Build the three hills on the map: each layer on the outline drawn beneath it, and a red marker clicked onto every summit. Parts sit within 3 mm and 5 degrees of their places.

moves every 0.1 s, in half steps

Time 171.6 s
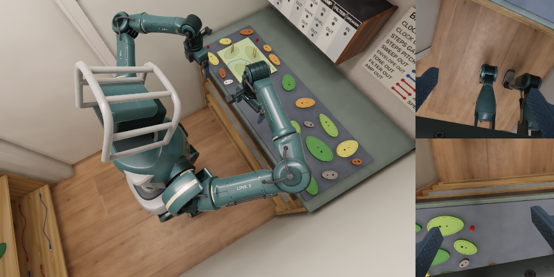C567 R523674351500600499439501579110e541630279 L472681413500600500560500420110e401638435

R500500500500500500489
R500502498 L498504500
R496506493 L496510503
R488518482 L489528506
R482534469 L482552512
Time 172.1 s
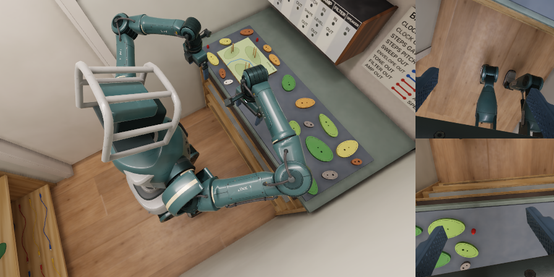C567 R521677349500600500439501579099e542631278 L470686414500600500560500420110e400640436

R479552467 L474578515
R482566471 L469600516
R488576480500500498500 L467610517e460546506
R494580491 L466614515e464538501
R500586498e511530504 L468614513
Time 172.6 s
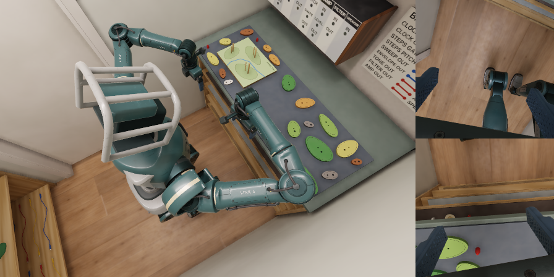C567 R518697343501600500439501579099e545638273 L461714418500600500560500420110e390652438

R502590502e511534506 L467614511
R500592502e512538510 L467614509
R500590500e511542512 L467614507
R500580500e508538511 L467614507
R500566500e506530509 L466614505
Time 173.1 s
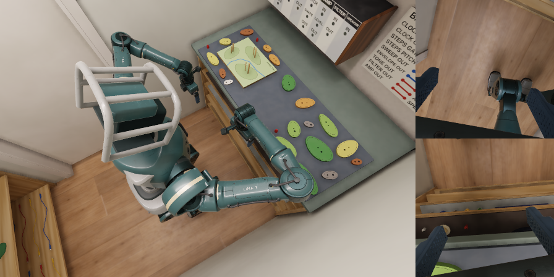C567 R518720343501600499439501579099e548648276 L452746420500600499560500420110e385662438

R500546500 L466614503
R500524500 L465612501502500500500
R502508502 L465612499e508548498
L465612497e507554496
R500500500 L462614495e516550497
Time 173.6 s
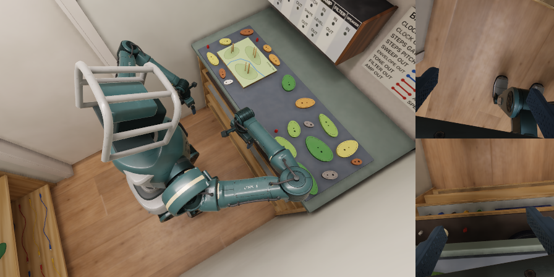C567 R518725343501600500439501579099e549651277 L443778419499600500560500420110e387674438

L460612494
L460610492e513556491
L457610490e514562487
L455610489e517562484
L455608487
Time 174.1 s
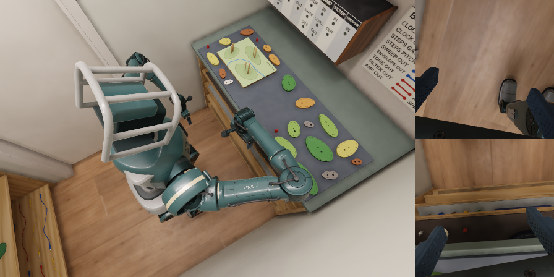C567 R518725343501600500439501579099e549651277 L431809417500600500560500420110e392690435

L454606483
L451604481
L449604478
L446602476
L444598473
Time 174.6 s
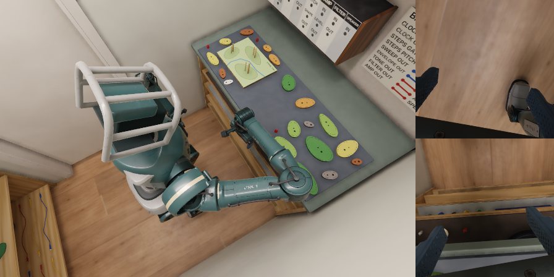C567 R518725343501600500439501579099e549652277 L417838411500600500560500420110e396710425

L439596469
L443584471
L450568473
L465546480
L482524489
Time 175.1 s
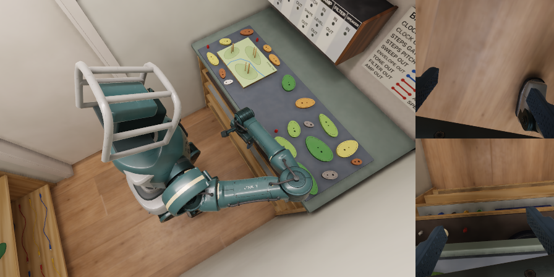C567 R518725343501600500439501579099e549652277 L404856404500600500560500420110e395726409

L491510498
hold
hold
hold
B504502502
B513508506
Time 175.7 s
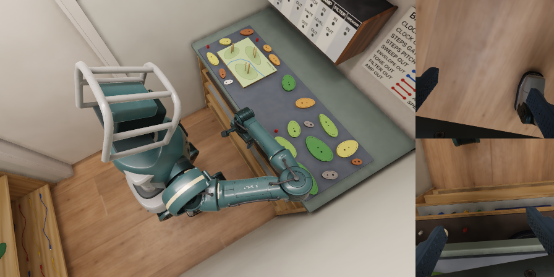C567 R518725343501600500439501579099e549652278 L403857404500600500560500420110e395727408

B525516511
B535524516
B543529520
B548532523
B550532524
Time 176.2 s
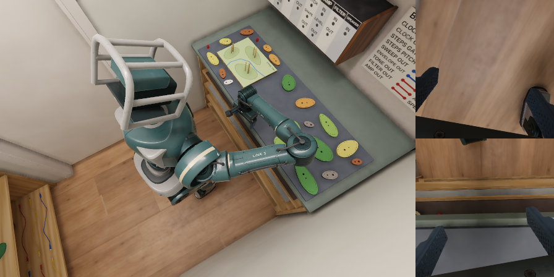C567 R523725372501600500434501575099e558651308 L405857425500600500566500424110e397727428

B547531522
B541527519
B532521515
B522514511
B510507505
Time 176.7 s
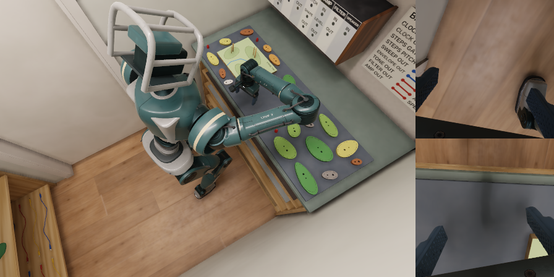C567 R527725402501600500429501570099e566651340 L405857446500600500570500429110e397727449

hold
hold
hold
hold
hold
hold
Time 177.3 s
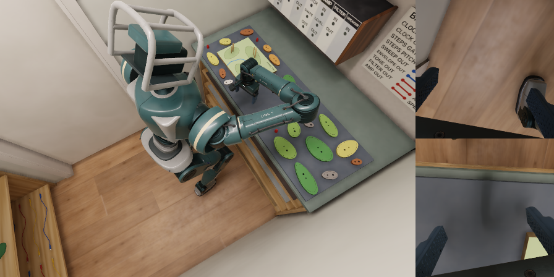C567 R526725402501600500429501570099e566652341 L405857446500600500570500429110e396727449

R505500495500504500500
R514500489500508500500
R535500471500520500500
R556500452500534500500
R578500433500546500500
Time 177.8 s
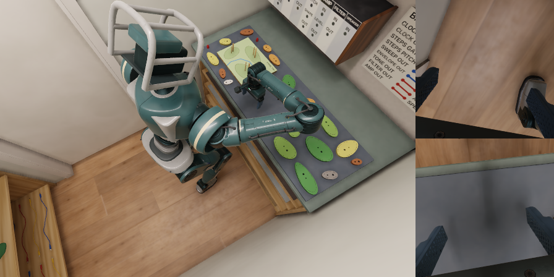C567 R536725394501600500444501583099e567652331 L405857447500600500571500429110e396727449

R593498422500554500500
R600498417500560500500e490510380
R600500417500562500500e482512387
R602500416500562500500e475518395
R601500415500560500500e469518408
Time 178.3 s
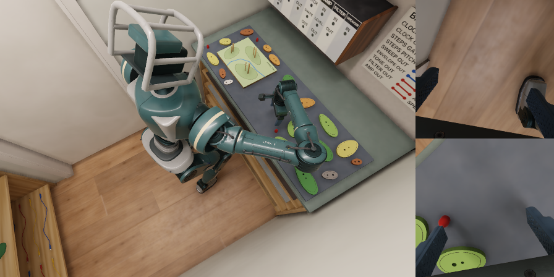C567 R563725371500600500498500600099e564656299 L405857447500600500570500429110e396727449

R599500415500560500500 Le500500500
R600500417500560500500
R602500416498560498500
R601500415498560500500
R598500417500560500500
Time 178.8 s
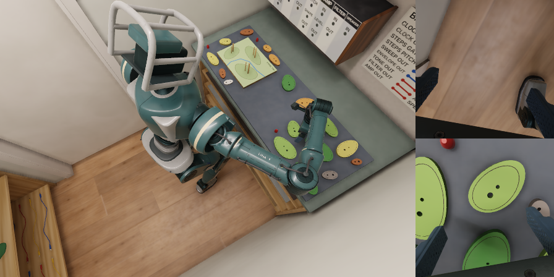C567 R591725348500600500553500585099e556661282 L405857447500600500570500429110e396727449

R596500420500558498500
R584498430500550498500
R567500446500540500500
R542500467498526500500
R522498485498512498500
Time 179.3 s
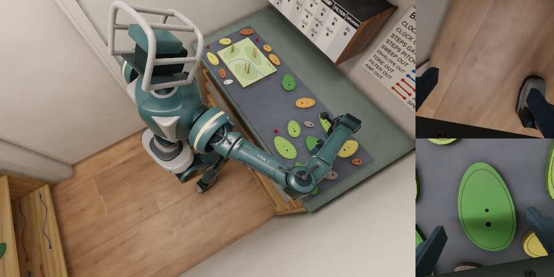C567 R608725333499600499581501559099e555662280 L405857447500600500571500429110e396727449

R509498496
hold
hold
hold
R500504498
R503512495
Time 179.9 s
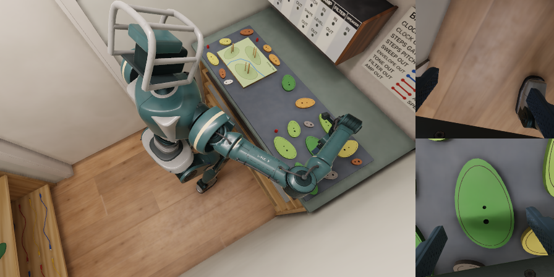C567 R609726332500600499581500559099e555662281 L405857447500600500571500429110e396727449

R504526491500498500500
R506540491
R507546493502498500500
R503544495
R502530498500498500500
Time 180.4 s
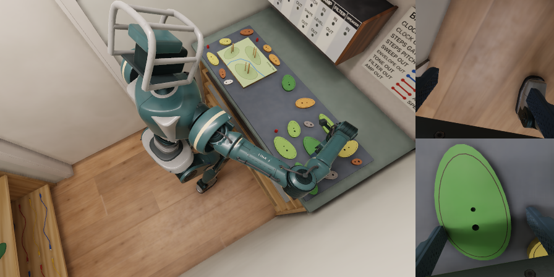C567 R610735330500600500580500560099e555664281 L405857447500600500571500429110e396727449

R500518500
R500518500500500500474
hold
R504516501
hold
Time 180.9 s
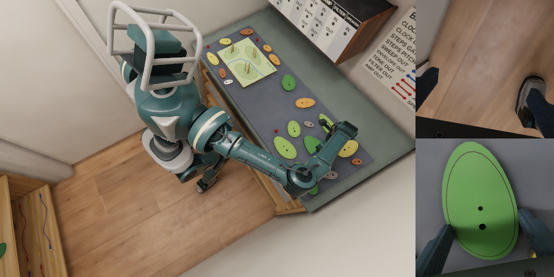C567 R610735330498600498579503561074e556664282 L405857447500600500570500429110e397727449

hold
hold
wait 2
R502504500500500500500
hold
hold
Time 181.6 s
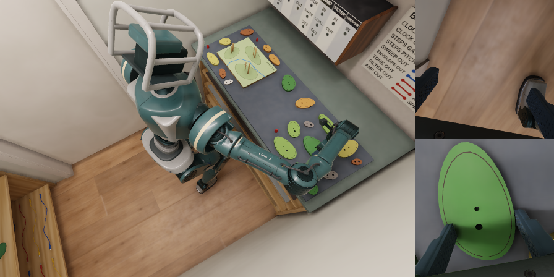C567 R610735330497600497579504561073e557663283 L405857447500600500571500429110e396727449

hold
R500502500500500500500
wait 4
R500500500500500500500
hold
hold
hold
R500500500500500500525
